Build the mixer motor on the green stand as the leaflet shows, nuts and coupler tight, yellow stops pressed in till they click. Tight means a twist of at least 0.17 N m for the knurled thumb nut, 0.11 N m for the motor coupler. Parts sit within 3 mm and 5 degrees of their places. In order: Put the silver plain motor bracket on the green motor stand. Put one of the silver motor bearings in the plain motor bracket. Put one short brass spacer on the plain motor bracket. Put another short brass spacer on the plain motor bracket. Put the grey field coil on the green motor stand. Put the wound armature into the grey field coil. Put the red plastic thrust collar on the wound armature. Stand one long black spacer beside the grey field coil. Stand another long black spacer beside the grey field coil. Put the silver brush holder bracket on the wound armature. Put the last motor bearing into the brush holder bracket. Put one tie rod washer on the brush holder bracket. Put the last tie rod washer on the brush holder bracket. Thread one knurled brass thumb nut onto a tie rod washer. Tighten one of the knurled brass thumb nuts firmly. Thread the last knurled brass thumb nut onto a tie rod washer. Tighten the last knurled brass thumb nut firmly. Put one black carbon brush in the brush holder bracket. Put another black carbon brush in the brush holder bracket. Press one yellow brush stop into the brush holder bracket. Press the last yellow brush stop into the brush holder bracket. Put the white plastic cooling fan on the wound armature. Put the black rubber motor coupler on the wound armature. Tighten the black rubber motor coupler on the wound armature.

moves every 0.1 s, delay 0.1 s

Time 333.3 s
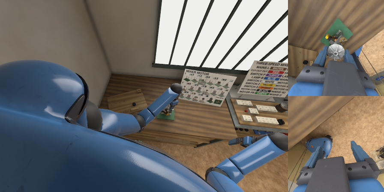C558 R649681272500600500587500451094e582645234 L550691347500600500541500409054e489643296 E530558

hold
L500499500
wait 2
L500504500
L500509500
L500510500
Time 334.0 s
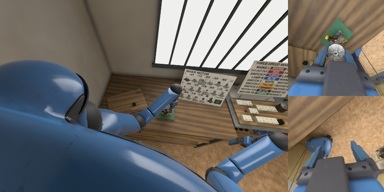C558 R649681272500600500587500451094e582645234 L550692347500600500541500409054e489643296 E530558

L500508500500500500514
L500504500500500500511
L499501499
hold
hold
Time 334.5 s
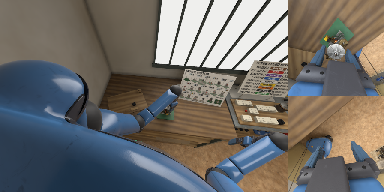C558 R649681272500600500587500451094e582645234 L550695347500600500541500409065e489643295 E530558

hold
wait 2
R502501504499499498500 L492494497
R504503510498497496496 L484488494
R505505517497495493500 L479485492500499499500
R507506523495493491493 L476485493500498500496
